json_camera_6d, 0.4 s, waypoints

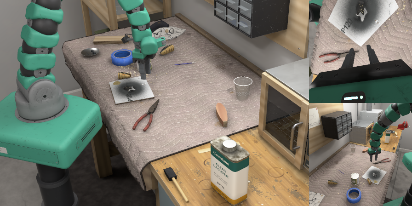R -35 -117 1842, 8 85 53, 37 -52 77, 37. Camera 980, -7 -85 -53
{"arm": {"position": [-0.035, -0.117, 1.842], "rotation": [-0.924, -0.137, 0.356, 0.373, -0.517, 0.771], "gripper": 0.037}}

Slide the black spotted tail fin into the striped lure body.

{"arm": {"position": [-0.103, -0.089, 1.918], "rotation": [-0.630, -0.377, 0.679, 0.774, -0.382, 0.506], "gripper": 0.037}}
